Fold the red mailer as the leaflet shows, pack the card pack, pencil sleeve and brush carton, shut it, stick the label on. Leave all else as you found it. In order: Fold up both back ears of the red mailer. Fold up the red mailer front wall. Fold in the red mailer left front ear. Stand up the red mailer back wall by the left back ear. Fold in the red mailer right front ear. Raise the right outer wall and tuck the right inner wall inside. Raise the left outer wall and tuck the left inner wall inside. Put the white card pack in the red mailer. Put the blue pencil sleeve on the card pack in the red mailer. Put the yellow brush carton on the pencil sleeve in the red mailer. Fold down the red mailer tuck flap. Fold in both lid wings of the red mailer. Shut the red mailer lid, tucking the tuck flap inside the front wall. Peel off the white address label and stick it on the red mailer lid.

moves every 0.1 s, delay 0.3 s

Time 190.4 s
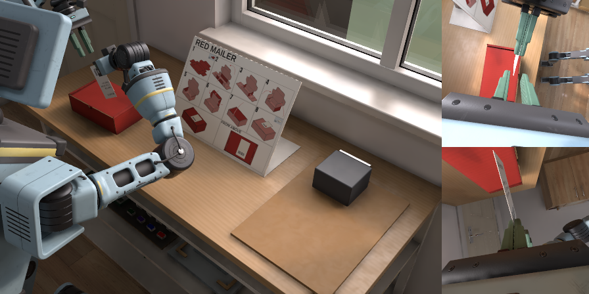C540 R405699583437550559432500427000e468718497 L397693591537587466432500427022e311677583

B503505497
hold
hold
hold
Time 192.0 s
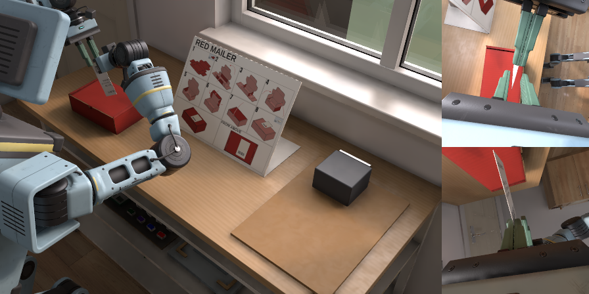C540 R405699587438550560431500428000e466718500 L402702590536587465431500428022e312681589

hold
L500500500500500500478
hold
hold
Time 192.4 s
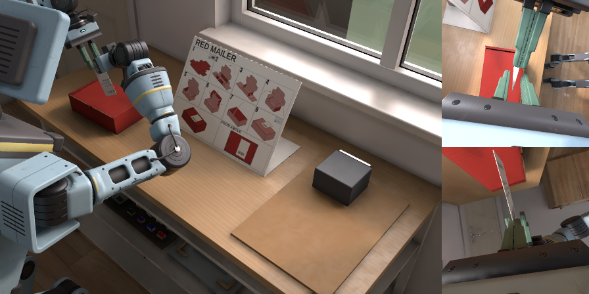C540 R405699587438550560431500428000e466718500 L402704589536587466431500428022e312682590

hold
hold
hold
R500500500500500500518
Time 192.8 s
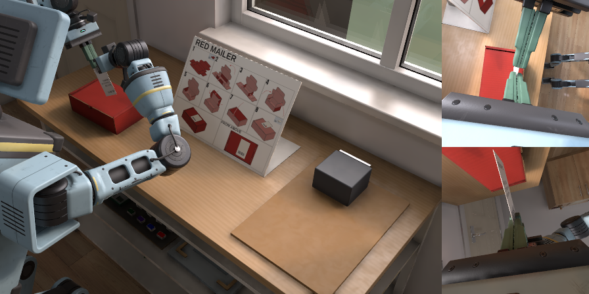C540 R405699587438550560431500428000e466718500 L402704589536587465431500428000e312682590

hold
hold
L499500500
R502498498
R505495495
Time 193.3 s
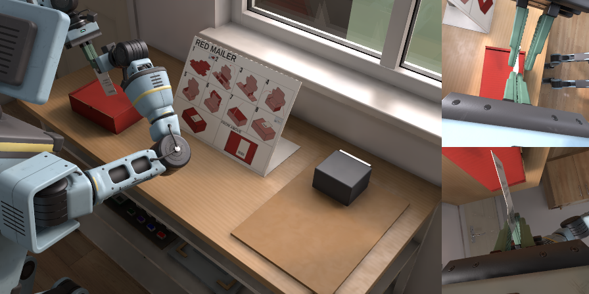C540 R404699587438550560431500428018e466718500 L402704589536587465431500428000e312682590

R509492490
R513489486
R516488485499500500500 L501499500502503499500
R518489485498499499500 L501499500506507498500
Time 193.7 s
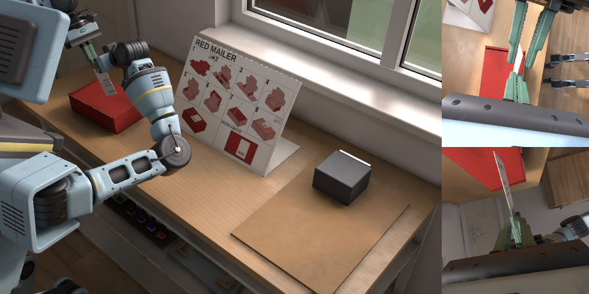C540 R406698586438550560431500428018e466718499 L402704589536587466431500428000e312682590

R518494487496498497500 L501499500511513497500
R516500491494498495500 L502499501515519495500
R514504494492498494497 L502499501518523494500e502494498
R513506496491497493500 L502499501519524494500
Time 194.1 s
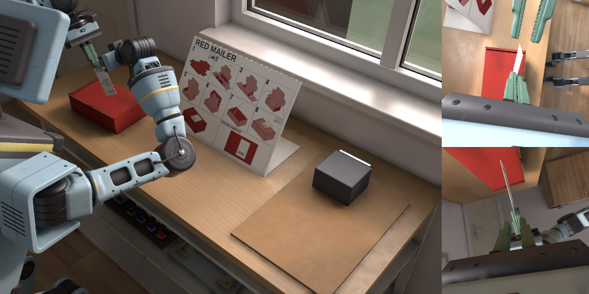C540 R412694580438552559431500428018e470715495 L402704589536587467427504431000e312682590

R512507497491497493500 L503498501519524494500
R511508497492498494500 L503498502519524494500
R511507497492498493500 L503498501519524494500
R511507497492497493500 L503498501519524495500e496495499
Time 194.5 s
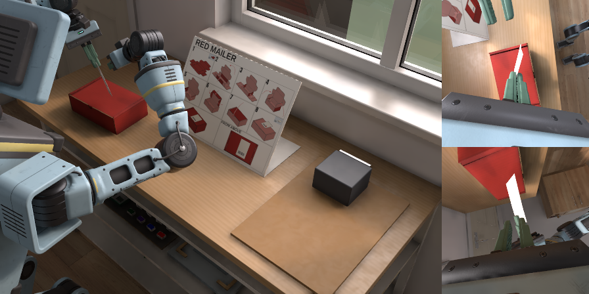C540 R419695577441563551433498425015e471710495 L403703590534591478411524461000e313680589

R511507498491497493497 L503498501519524495500
R512507498491498494500 L503498502519524496500
R511507497492498493500 L503499502520524497500
R511507497492498493500 L502500502520524500500
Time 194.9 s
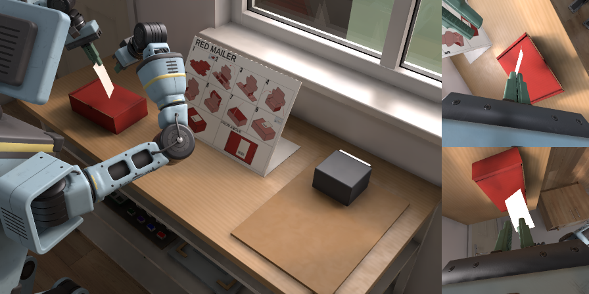C540 R424698576446574540436495423015e469706497 L405703590537592492407538503000e312679589

R511507497492497493500 L501501501520523502500
R512508498492497494500e496486503 L501502501520523503500
R511511500491498494497e496483502 L501502502520523503500
R509514503492498493500e494484505 L501502502520523504500
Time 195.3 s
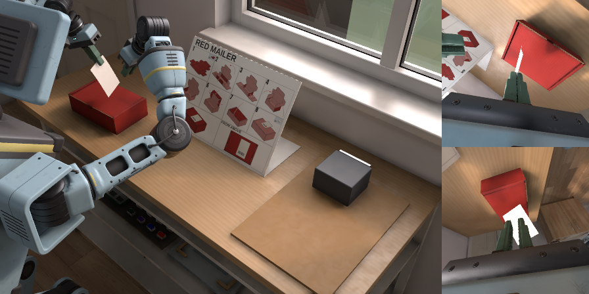C540 R428701575452583529438491422012e467701499 L406702591540591504418534546000e311679589

R505517507494498494500e493491506 L501503502520523505500
R500520511496499497500e493499507 L501502502520523506500
R496521513 L501502502520523507500
R494522514 L501503502520523508500
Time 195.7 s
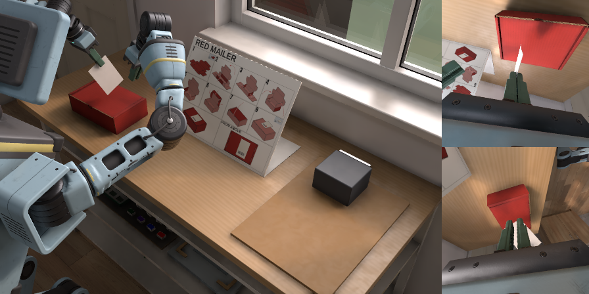C540 R433706575460590516440487421008e465695501 L406703592540590518439512578000e311677588

R494521514500500499492 L501503502520522508500e499494498
R493522515 L500502502520521509500
R493520515 L500501502521521510500
R494520514 L501502501520521511500
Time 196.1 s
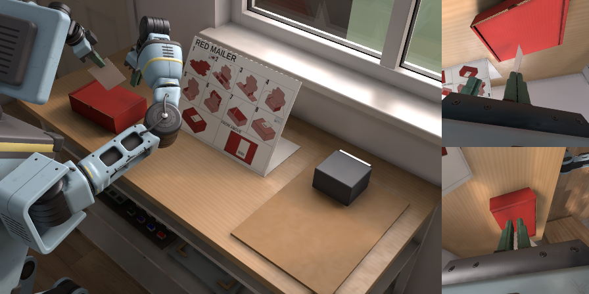C540 R432715580462592512441486421008e462696504 L407704593539587531470481593000e311676588

R495517511 L502503501520521511500
R496512508 L502503501520521510500
R498506505 L502505501520521510500
L503508501519520510500e498497499
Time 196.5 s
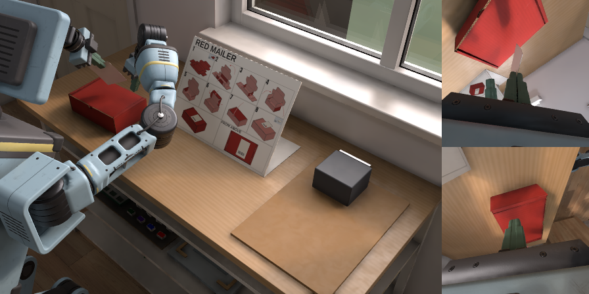C540 R429724586462592512441486421000e458700508 L407705593539581543504451587000e311674587

L504512500515515508500e500498499
L505516498508508504500e503504501
R500500500 L504514498e505505501
L502508499
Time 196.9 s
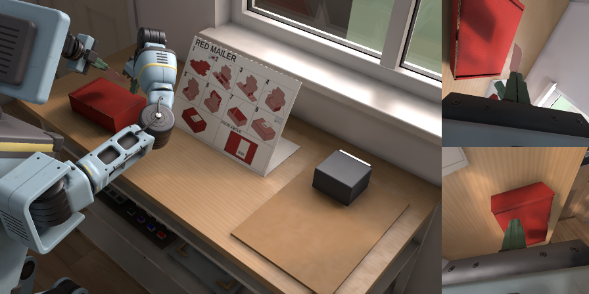C540 R428727589463592512441486421000e457702510 L408707594543573553537432563000e310673587

hold
hold
hold
R498501503 L500503501
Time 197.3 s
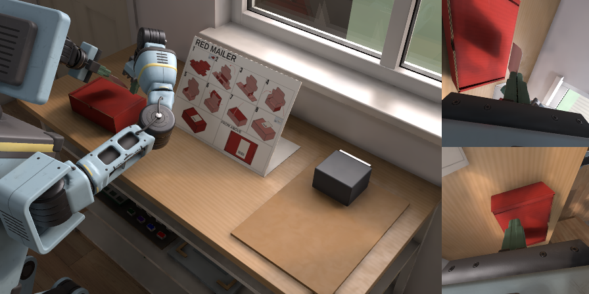C540 R428727589463592512441486421000e457702510 L409712593544571555544429555000e311674587

R495501508 L501507502
R492501513 L502511502
R490502517 L502514502
R489503518 L500513500
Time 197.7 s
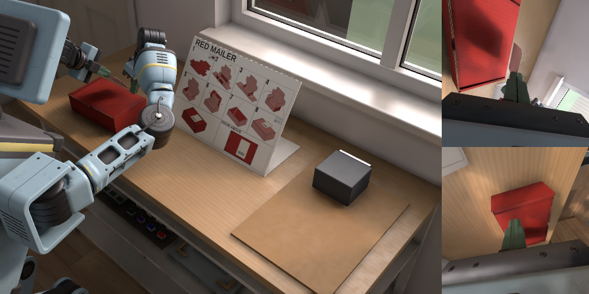C540 R427727589462592512441486421000e455701511 L409713593544571555544429555000e311675587

R489503518 L498510498
R488503516 L495510494
R486504515 L493513491
R484507511 L492516490
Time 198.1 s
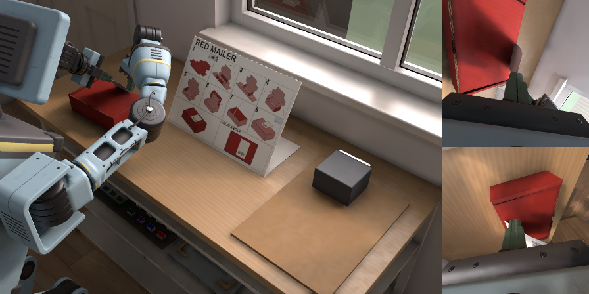C540 R423728596462592512441486421000e449700516 L410718594544571555544429555000e312677588

R484509507 L492518491
R489513503 L494517492e498504502
R494514501 L496516494e500503501
R498515500 L498511496
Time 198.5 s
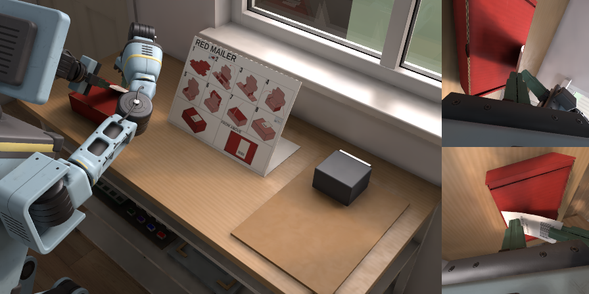C540 R417730602462592512441486421000e441699521 L407724591544571555544429555000e311679589

R500515500 L499507498
R500510500
R500507500500500500500
L500500500
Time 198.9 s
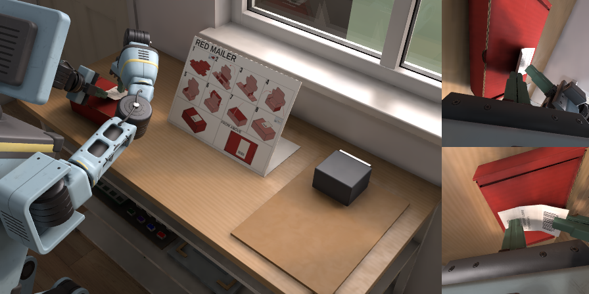C540 R414736602462592512441486421000e440703521 L405730588544571555544429555000e311681590

hold
L500500500500500500514
hold
hold
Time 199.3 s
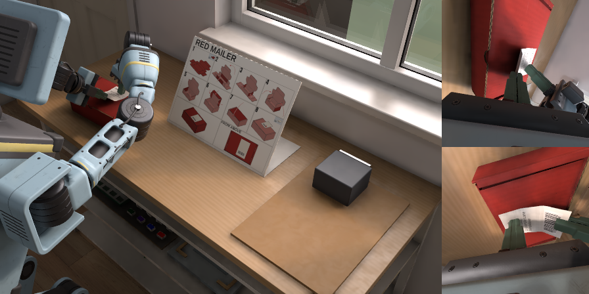C540 R414737602462592513441487421000e441704521 L405731588544571555544429555000e311681590

hold
L498498501
L489491499
L478483500500500500506
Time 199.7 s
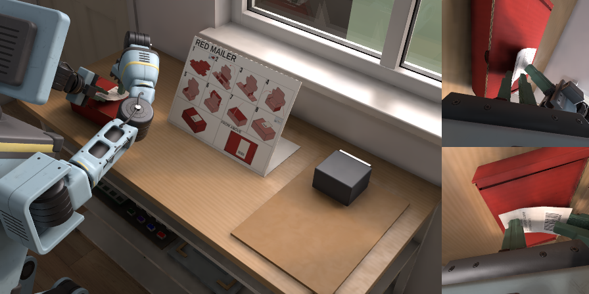C540 R414737602462592513441487421000e441704521 L405731588544570556544429555014e311681590

L466482512
L459485526500500500509
L457487535e444502501
R499505500499500499500 L458488537500500501516e446502497
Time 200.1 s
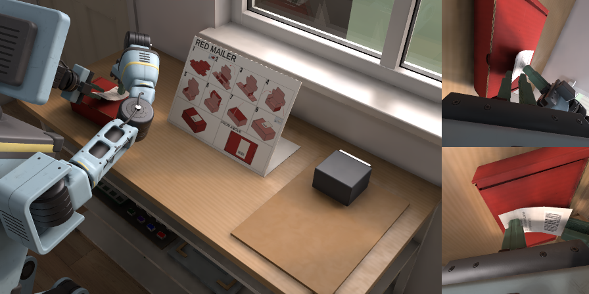C540 R414737602462592513441487421000e441704521 L400727587544570556544429555018e306680590

R495497499498500494500e493489503 L461489537e451506494
R490490497497500488500 L466489536500500500509e458508494
R481491489497500487500 L474491528e470505494
R478500481498501488500 L483494518
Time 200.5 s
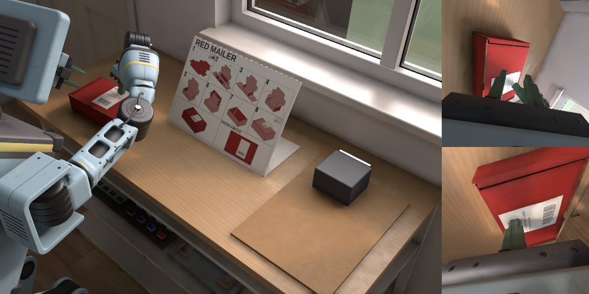C540 R414737602463592513441487421000e441704521 L382720600544570556544429555041e283680590

R487511486501501492500 L493497508
R497517496503501496500
R501513501
R501505500
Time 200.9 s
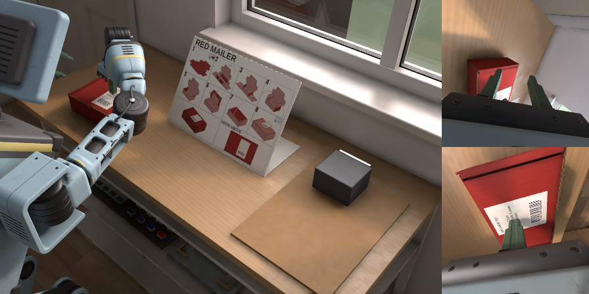C540 R407735598479597510439495421000e440699521 L371717612544570555544429555050e269683588

R498497495498499506500
R494488487497499510500
R485489480498499504500
R479499477499500495500
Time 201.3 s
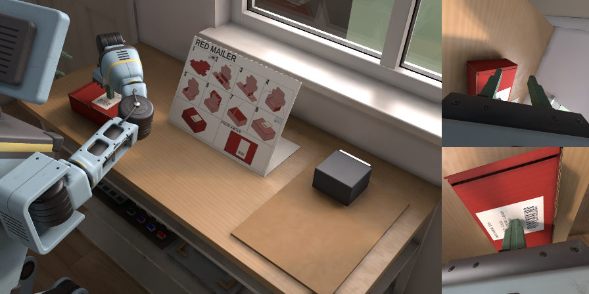C540 R406738597483598513438500422000e443701520 L370716613544570556544429555050e269683588

R485511487501500493500
R496517498502501495500 L500501501
R501513501e503502498
hold
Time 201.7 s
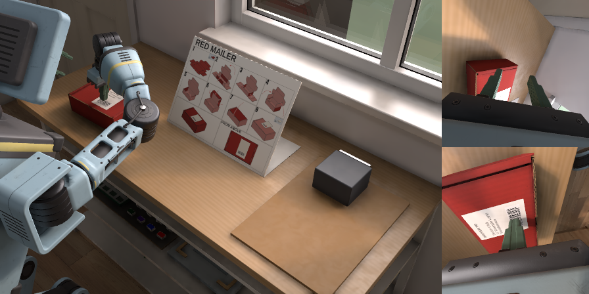C540 R399735588480597511439496421000e446703518 L371716613544570556544429555050e269683588

hold
hold
R502495500500500500510
R505482498500500500520
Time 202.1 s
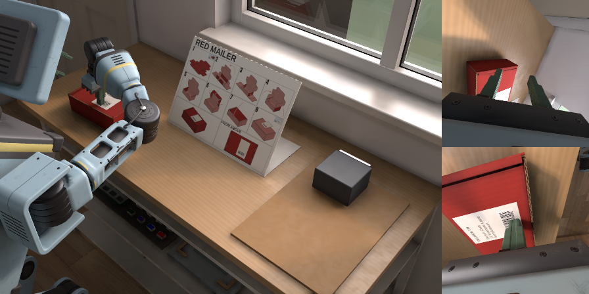C540 R399738588483598513438500421000e447703517 L371717613544570556544429555050e269683588

R518469490
R532466481500500500519
R543472475
R548480472499499501512e533493471
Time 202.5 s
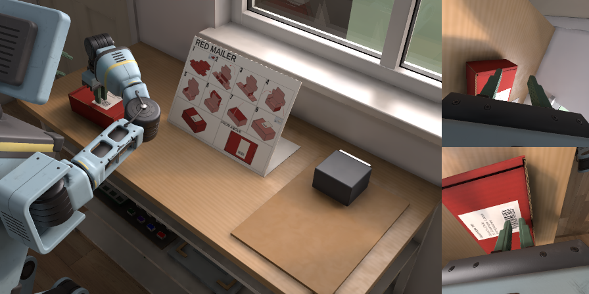C540 R401733587483598513438500421020e447701517 L371717613544571555544429555050e269683588

R549484472
R545486474500500500504
R533489480e520493475
R521493487e512488483
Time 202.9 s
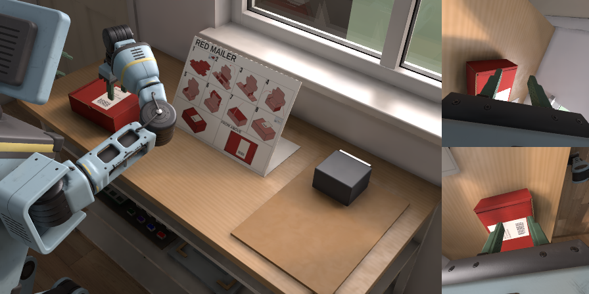C540 R422721575483598513438499421046e462696504 L371717613544570555544429555050e269683588

R510497494e505490492
hold
hold
hold
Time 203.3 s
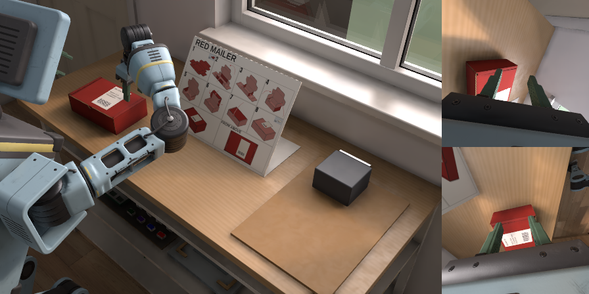C540 R433718569483598513438500421050e469693496 L371717613544570556544429555050e269683588

hold
hold
hold
hold
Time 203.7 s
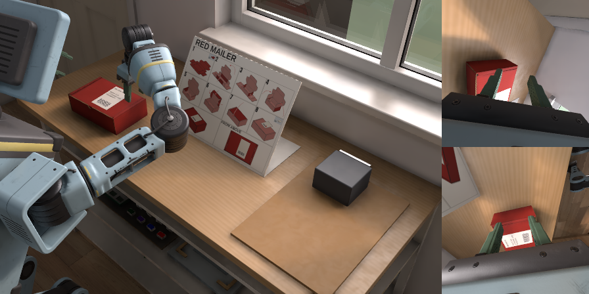C540 R433718569483598513438500421050e469693496 L371717613544570555544429555050e269683588

hold
hold
hold
hold
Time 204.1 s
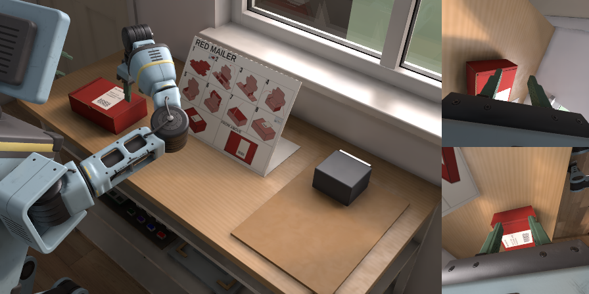C540 R433718569483598513438500421050e468693496 L371717613544570555544429555050e269683588

done
